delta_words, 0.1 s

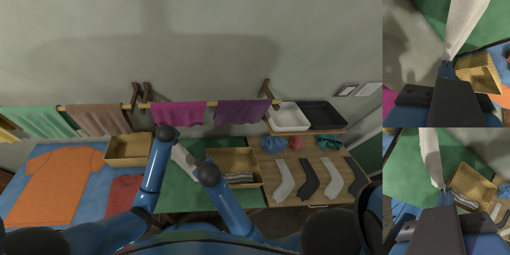R 52 662 289, -2 87 50, 71 -34 62, 2. L -104 661 447, -2 87 49, -71 33 -62, 2. Base. Head -3 52. Camera 1704, 0 78 62, 100 0 0

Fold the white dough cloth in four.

R down 2 near 2 tipnear 1 cw 2 tipleft 1 close 2 L right 4 down 2 away 3 cw 1 tipleft 1 close 2 B500500500
